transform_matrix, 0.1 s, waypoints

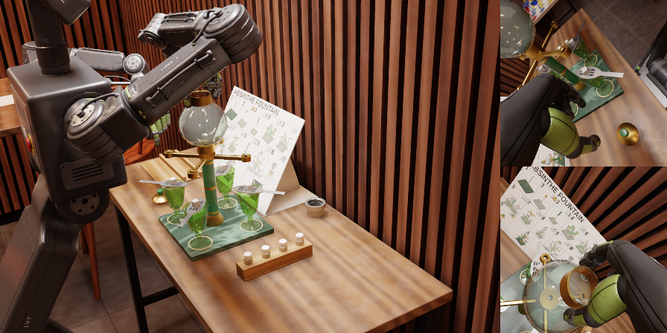R 366 40 388, 0 0 -100, 96 27 0, 67, tips 15 6 125, 24 88 126, 6 88 126, -10 40 66, -21 39 60. L 298 278 214, 0 0 -100, 0 100 0, 30, tips 15 -16 125, 15 -78 126, 7 -44 74, -10 -40 66, -21 -39 60. Base. Camera -186 -1270 858, 42 80 -43, 87 -49 -7
right matrix: -0.266 0.964 0.003 0.366 0.964 0.266 0.002 0.040 0.001 0.003 -1.000 0.388; gripper: 0.067; thumb: 0.015 0.006 0.125; index: 0.024 0.088 0.126; middle: 0.006 0.088 0.126; ring: -0.010 0.040 0.066; little: -0.021 0.039 0.060
left matrix: -1.000 0.000 -0.001 0.298 0.000 1.000 -0.003 0.278 0.001 -0.003 -1.000 0.214; gripper: 0.030; thumb: 0.015 -0.016 0.125; index: 0.015 -0.078 0.126; middle: 0.007 -0.044 0.074; ring: -0.010 -0.040 0.066; little: -0.021 -0.039 0.060
base: 0.000 0.000 0.000

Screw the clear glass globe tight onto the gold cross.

right matrix: -0.265 0.964 0.002 0.366 0.964 0.265 0.002 0.040 0.002 0.003 -1.000 0.388; gripper: 0.062; thumb: 0.015 0.010 0.125; index: 0.024 0.084 0.126; middle: 0.006 0.083 0.126; ring: -0.010 0.041 0.066; little: -0.021 0.039 0.059
left matrix: -1.000 0.000 -0.004 0.297 0.000 1.000 0.001 0.278 0.004 0.001 -1.000 0.214; ring: -0.010 -0.040 0.065; little: -0.021 -0.039 0.059
